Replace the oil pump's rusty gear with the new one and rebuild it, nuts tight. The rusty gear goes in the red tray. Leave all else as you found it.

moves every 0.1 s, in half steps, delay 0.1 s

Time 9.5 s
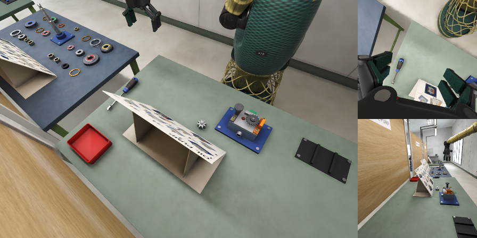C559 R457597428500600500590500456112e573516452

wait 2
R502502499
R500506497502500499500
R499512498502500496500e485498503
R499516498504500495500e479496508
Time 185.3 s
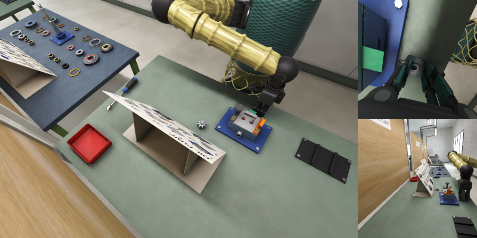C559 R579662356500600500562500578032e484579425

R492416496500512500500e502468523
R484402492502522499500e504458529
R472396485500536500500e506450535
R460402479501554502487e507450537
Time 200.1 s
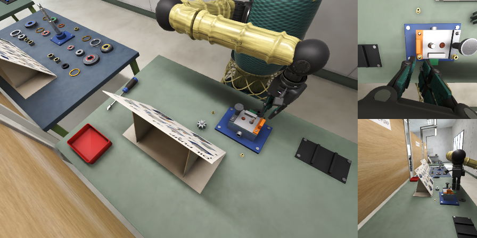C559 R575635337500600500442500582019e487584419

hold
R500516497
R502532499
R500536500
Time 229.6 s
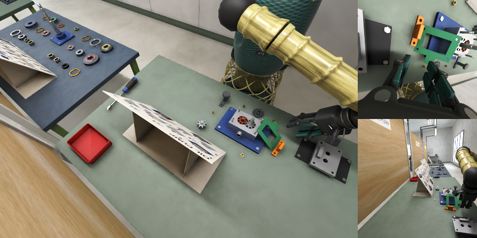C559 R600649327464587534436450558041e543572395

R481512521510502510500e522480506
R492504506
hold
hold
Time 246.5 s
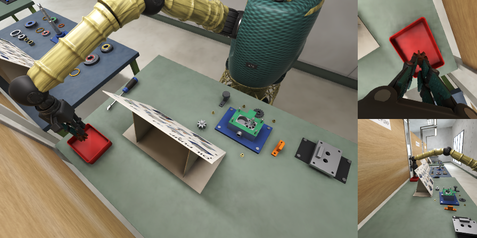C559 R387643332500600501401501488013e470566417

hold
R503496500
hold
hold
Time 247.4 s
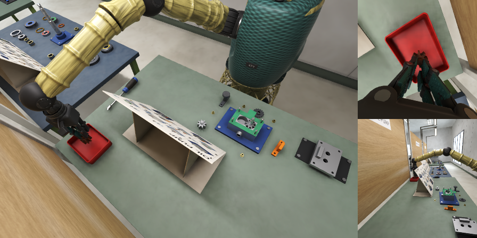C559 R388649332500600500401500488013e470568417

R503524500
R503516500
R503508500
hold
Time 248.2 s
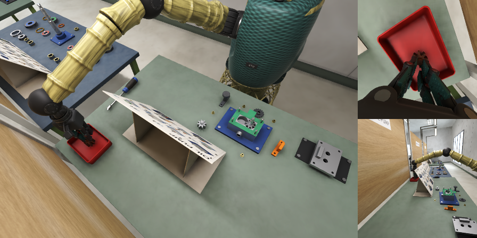C559 R388655332500600499401500489014e469569416

hold
hold
hold
R503478503
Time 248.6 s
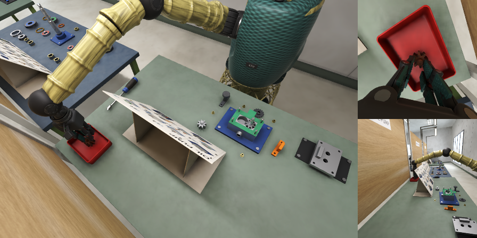C559 R388656332501600500401501489025e469570416

R505448506e505478514
R511416509e513464521
R518400514e520454522
R520394514e524452524
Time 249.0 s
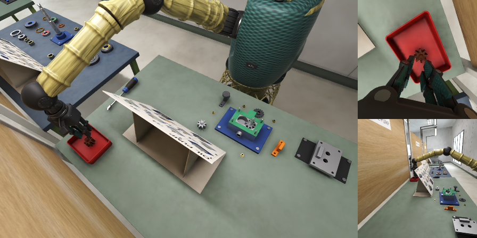C559 R389646333501600500401501489025e470565419

R520394517e523456523
R520394517e524458521
R520396517e524462521
R523396517e523464520
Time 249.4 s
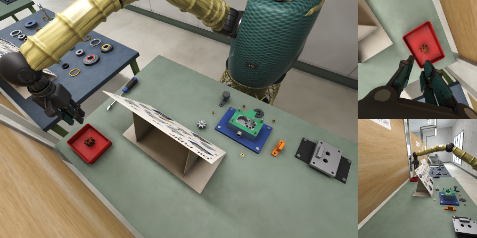C559 R393623337501600499401501489025e475555424

R522396518e522468518
R522394518e522470516
R522400518e520474514
R520418517e518478511
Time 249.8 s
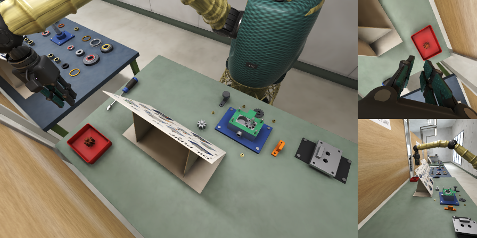C559 R397600341501600499401501489025e480547428

R518444514e514486509
R508472506
R501492501
hold
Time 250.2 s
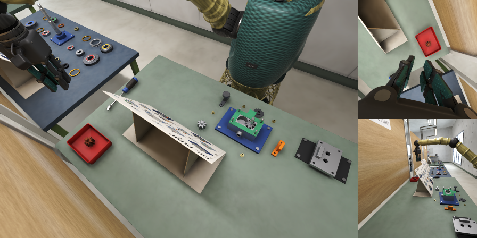C559 R401587344501600500401501489025e483543430

hold
B499500500
B491500504
B476500511
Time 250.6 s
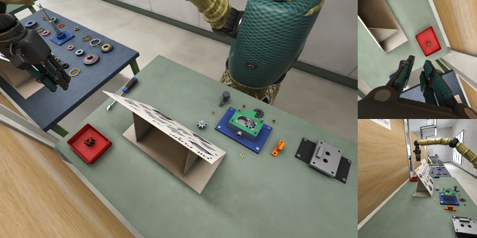C559 R401587344501600500401501489025e483543430

B462499518
B453499522
R506496498 B449499522
B453499521
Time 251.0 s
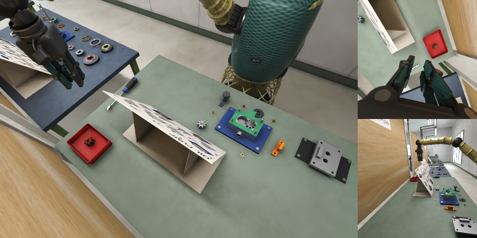C559 R415587346501600500401501484025e493544437

B462499517
R500502497 B476500510
hold
R496504498500500500500
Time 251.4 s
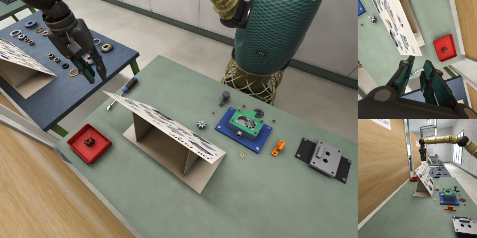C559 R430587351501600500402501479025e503543444

hold
hold
hold
R500500500
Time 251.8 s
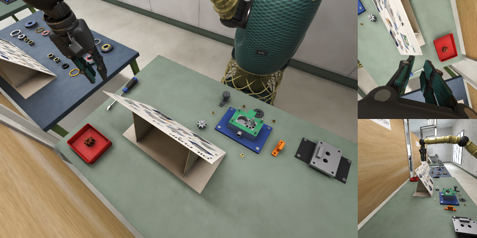C559 R430587351501600500402501479025e503543445

hold
hold
hold
R524502500500498500500
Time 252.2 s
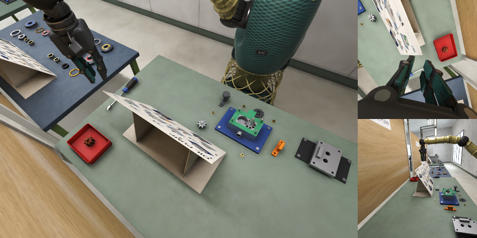C559 R429587351501600500402501479025e503543445

R549508496500496500500
R576512497500494500500
R594520494500494500500
R600526495500494500500
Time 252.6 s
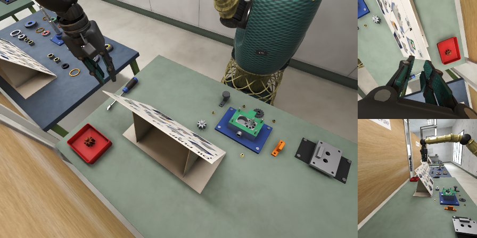C559 R439589350501600500403501476025e508537448

R598528496500494500500e548460525
R598530496500492500500e544466523
R599530493500492500500e544468517
R599530493500494500500e545472514
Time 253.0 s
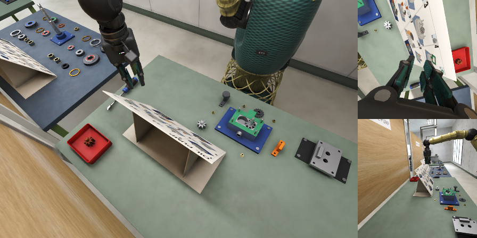C559 R460596349500600500404500472025e519528454

R597528494500494500500e545476512
R598534496499492498500e543480508
R595536495500492497500e541482505
R591546496502494499500e537486500
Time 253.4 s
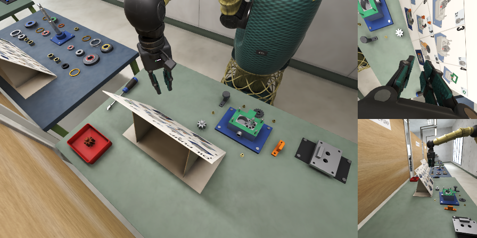C559 R481603348500600500406500467025e530523456

R583554495500494500500
R575566495500494500500
R566574496
R556584496499496498500e510506480
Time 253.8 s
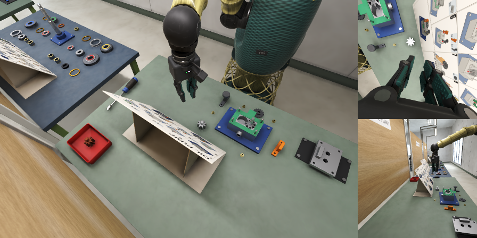C559 R500615347500600500407500462025e538520455

R543590498499496498500e499510478
R530596501e496516471
R522594499e495520466
R514578499500498500500e493518470
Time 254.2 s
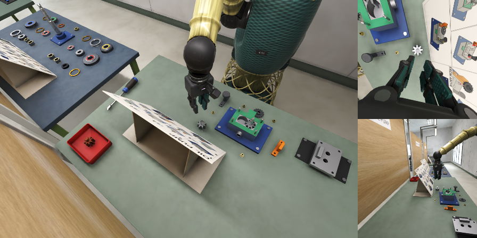C559 R509635347500600500408500460025e540522449

R506558501
R501530502
R500510500
hold
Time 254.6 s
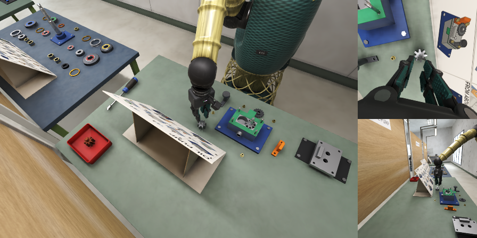C559 R511648347500600500409500460025e539526444

hold
hold
R500516497
R499532496
R498538494
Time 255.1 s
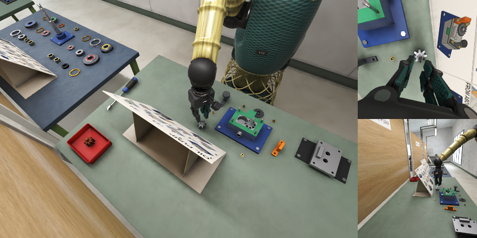C559 R511649346500600500409500460025e539526443

R499532498
R501518502
R500506500
R500500500
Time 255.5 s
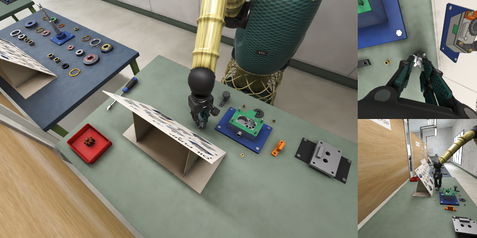C559 R511656346500600500409500460025e538528440

R500500500500500500475
hold
hold
hold
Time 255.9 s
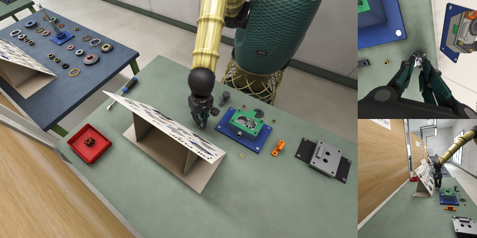C559 R511656346500600500409500460013e538529440

hold
hold
R501476502
R506450501e503484525
R514422499500504500500e512476533
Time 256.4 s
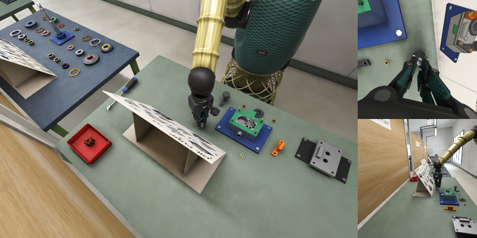C559 R511655346500600500409500460013e538528441

R525410497500506500500
R544410496500508500500
R564422496500512500500
R580442494500516500500e563480516
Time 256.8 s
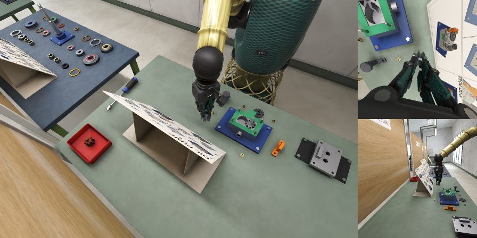C559 R516637345500600500407500463013e544522448

R590460492502520499500e567484508
R597480491502520499500e573490499
R600496492500520500500e573494495
R591522493500520500500
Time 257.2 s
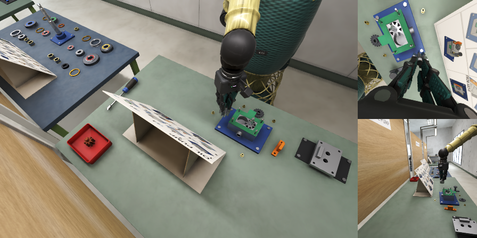C559 R535628344500600500403500476013e560518450

R580544494499516498500
R551554495499510498500
R522550499
R506530501
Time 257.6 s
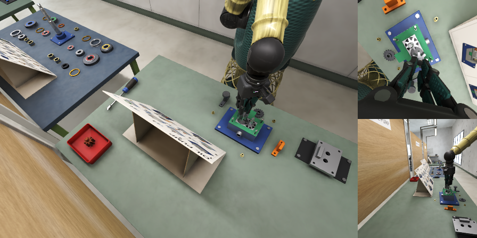C559 R552635343500600500401500488013e573520446

hold
R500498500500500500500
hold
hold
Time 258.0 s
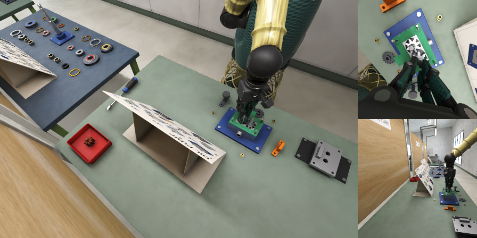C559 R553639343500600500401500488013e573521444

hold
R501500502
R503506500498502501500
R503508500
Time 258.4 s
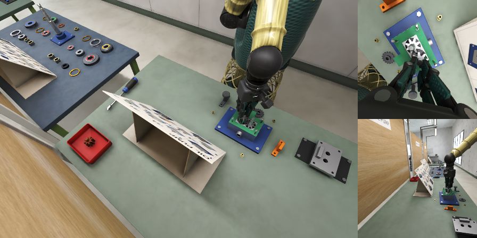C559 R553640343500600500401500488013e573521444

R503506500
R500504500
hold
hold
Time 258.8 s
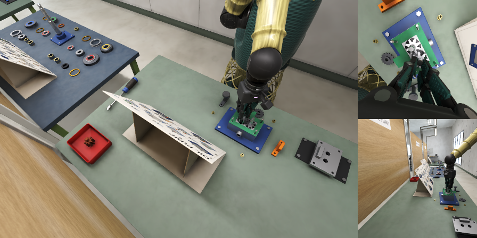C559 R553641343500600499401500489013e574521444

R500506500501500502500
R502514499e497506492
R500522500
R500524500
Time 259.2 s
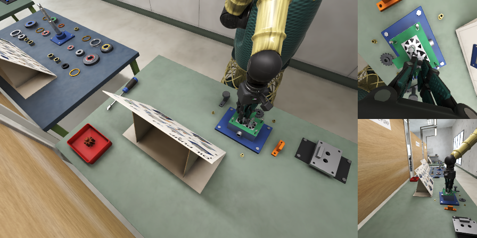C559 R553644342499600500401499489013e573522443

R501518502
R500512500
R500504500
hold
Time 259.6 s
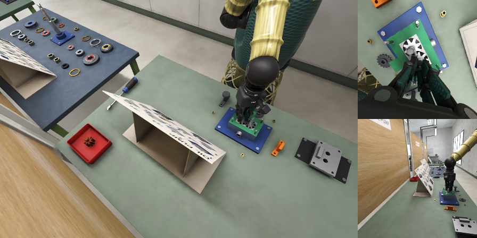C559 R553647343500600500401500489013e573523441

hold
R500500500500500500512
hold
hold
hold
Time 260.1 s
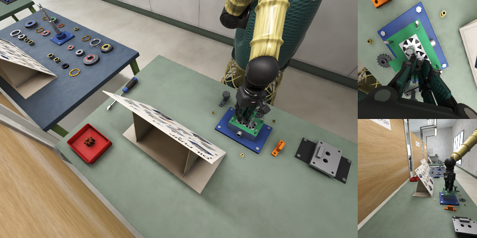C559 R553647343500600500401500489025e573523441

hold
hold
R503478500500496500500
R506450498500490500500
R516426491500466500500
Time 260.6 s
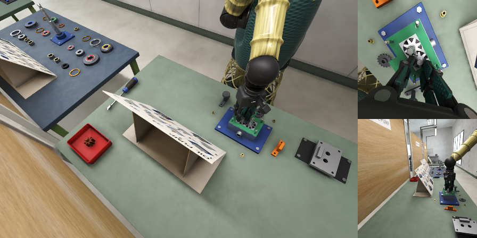C559 R553646343500600500401500488025e573522442

R527420483500440500500e458484528
R534436475500420500500e441492518
R538462475500408500540e437502501
R543484474502404499540e435512488
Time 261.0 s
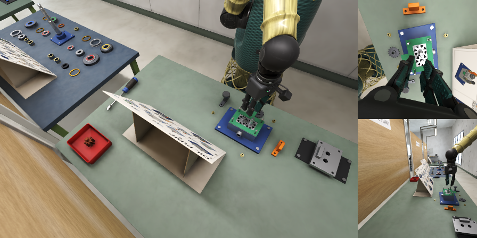C559 R559630339499600499414499450025e566519447

R543494471502406499540e436518480
R542502472499406498540e438524476
R543506474499404498529e440528472
R544510476500404500500e444532467
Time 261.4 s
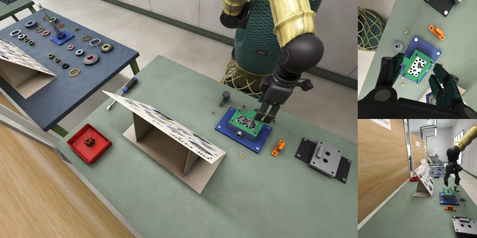C559 R568628334499600499468499405080e553523443

R543510474500406500500e449536463
R543510474499406498500e452540461
R543508474499406498500e456542460
R543508474500404500500e461544456
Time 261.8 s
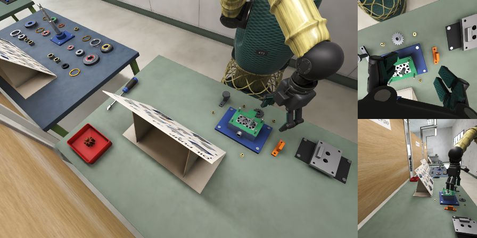C559 R577630328500600499539499408094e542531436

R543508474500404500500
R542508472500406500500
R543508474500406500500e476550453
R544510473500404500500
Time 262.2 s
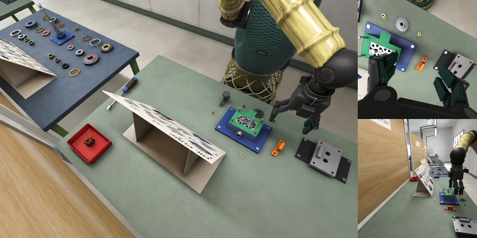C559 R586632322500600499590500457094e535540426

R542510472499404498500
R543508474500406500500e490552455
R544508476500406500500
R543510474500406500500
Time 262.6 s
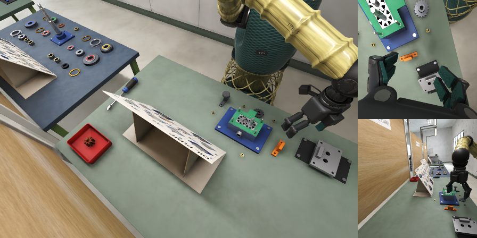C559 R596634317500600500596500528094e532551416

R543508474500404500500e504550458
R543508474500404500500e506554456
R542510472499406498500e512552459
R543510474499406498500e517548463
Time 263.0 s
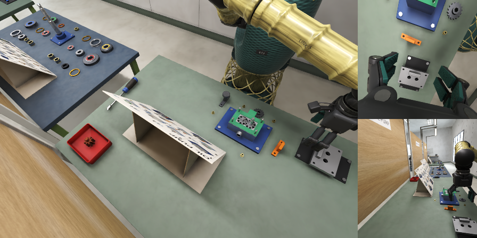C559 R605636311500600500553500585094e533562406

R544510476498404501500e522546462
R543514474498404501500e525546462
R542518472500406500500e527548466
R541524475500406500500e530550466
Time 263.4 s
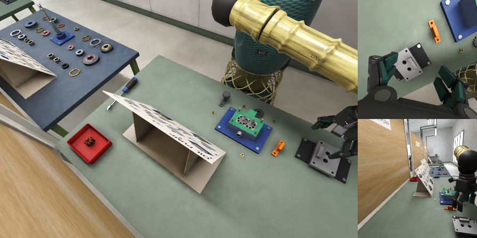C559 R614638305500600500484500599094e538573398

R541530475500408500500e529550469
R533540481497428500500e520544473
R521546488497454500500
R509530496500478500500
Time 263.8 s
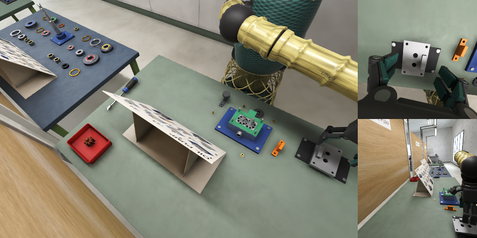C559 R623645300500600500428500569094e544584391

R503508500500494500500
hold
R500498500
R500504500
